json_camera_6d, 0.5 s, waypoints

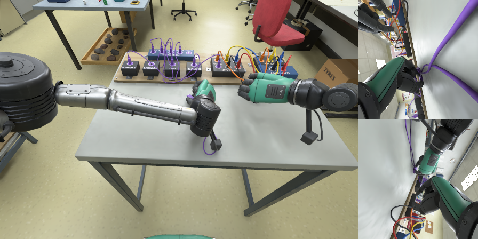R 218 -90 510, -2 -28 96, -100 -4 -3, 13, tips 15 27 124, 15 67 126, 7 43 74, -10 40 66, -22 39 59. L 45 -77 566, -51 -16 85, -77 53 -36, 4, tips 14 -34 124, 15 -62 127, 7 -44 74, -10 -40 66, -21 -39 59. Base. Head 0 40. Camera 399, 0 -64 -77
{"right": {"position": [0.218, -0.090, 0.510], "rotation": [-0.045, 0.959, 0.280, -0.999, -0.038, -0.032], "gripper": 0.013, "thumb": [0.015, 0.027, 0.124], "index": [0.015, 0.067, 0.126], "middle": [0.007, 0.043, 0.074], "ring": [-0.010, 0.040, 0.066], "little": [-0.022, 0.039, 0.059]}, "left": {"position": [0.045, -0.077, 0.566], "rotation": [0.393, 0.830, 0.396, -0.767, 0.534, -0.355], "gripper": 0.004, "thumb": [0.014, -0.034, 0.124], "index": [0.015, -0.062, 0.127], "middle": [0.007, -0.044, 0.074], "ring": [-0.010, -0.040, 0.066], "little": [-0.021, -0.039, 0.059]}, "base": [0.000, 0.000, 0.000], "head": [0.000, 0.697]}

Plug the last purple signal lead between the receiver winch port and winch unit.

{"right": {"position": [0.218, -0.090, 0.510], "rotation": [-0.045, 0.959, 0.280, -0.999, -0.038, -0.032], "gripper": 0.013, "thumb": [0.015, 0.027, 0.125], "index": [0.014, 0.067, 0.126], "middle": [0.007, 0.043, 0.074], "ring": [-0.010, 0.040, 0.066], "little": [-0.021, 0.040, 0.058]}, "left": {"position": [0.045, -0.073, 0.568], "rotation": [0.386, 0.837, 0.389, -0.769, 0.524, -0.365], "gripper": 0.000, "thumb": [0.016, -0.049, 0.120], "index": [0.018, -0.043, 0.120], "middle": [0.007, -0.044, 0.071], "ring": [-0.010, -0.040, 0.063], "little": [-0.020, -0.039, 0.056]}, "base": [0.000, 0.000, 0.000], "head": [0.003, 0.695]}
